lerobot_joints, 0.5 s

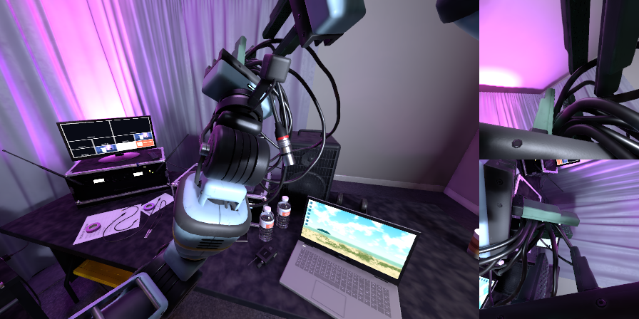R joints 133 12 -56 87 -110 84 -53, 473 50 763, 75 51 -41, 26 34 90, 30. L joints 74 -4 -30 118 -45 -56 -16, 489 102 759, 71 10 70, 59 -63 -50, 14. Torso joints 489. Head 14 23. Camera 141 24 698, 89 23 -39, 25 -97 0
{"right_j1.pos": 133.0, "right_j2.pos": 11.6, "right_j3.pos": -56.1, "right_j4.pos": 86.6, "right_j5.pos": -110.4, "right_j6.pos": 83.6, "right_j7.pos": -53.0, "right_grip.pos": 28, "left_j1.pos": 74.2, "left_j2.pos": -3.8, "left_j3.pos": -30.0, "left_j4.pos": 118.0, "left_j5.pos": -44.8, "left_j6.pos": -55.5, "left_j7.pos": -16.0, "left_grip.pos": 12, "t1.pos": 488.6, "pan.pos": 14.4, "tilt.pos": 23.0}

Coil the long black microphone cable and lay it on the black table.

{"right_j1.pos": 129.6, "right_j2.pos": 17.2, "right_j3.pos": -46.1, "right_j4.pos": 78.3, "right_j5.pos": -89.8, "right_j6.pos": 87.5, "right_j7.pos": -75.5, "right_grip.pos": 42, "left_j1.pos": 69.9, "left_j2.pos": -1.0, "left_j3.pos": -29.8, "left_j4.pos": 119.4, "left_j5.pos": -43.1, "left_j6.pos": -51.9, "left_j7.pos": -11.8, "left_grip.pos": 0, "t1.pos": 492.0, "pan.pos": 14.5, "tilt.pos": 23.0}
